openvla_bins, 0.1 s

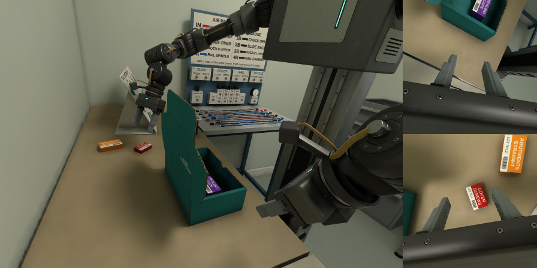R -225 -28 719, -32 95 4, -81 -29 51, 72. L 130 124 337, -32 51 80, 80 -30 51, 45. Base. Camera 394, 10 -91 -41

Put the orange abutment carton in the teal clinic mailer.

106 127 128 128 140 133 167 128 128 128 128 128 128 104 128 128 128
